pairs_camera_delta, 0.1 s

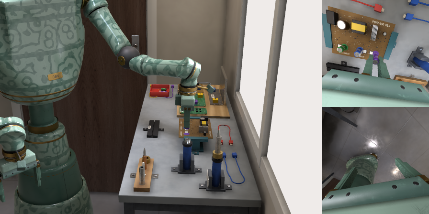R -452 267 1202, 0 93 38, -70 27 -66, 110. L 98 61 1404, -1 93 38, -6 38 -92, 15. Base. Camera 1501, 0 -93 -38

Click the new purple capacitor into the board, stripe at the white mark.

L: position x=-1 y=+8 z=+4 rotation rx=-0.1 ry=+0.0 rz=-0.1 grip=-15 | base forward=+0 left=+0 turn_left=+0.0
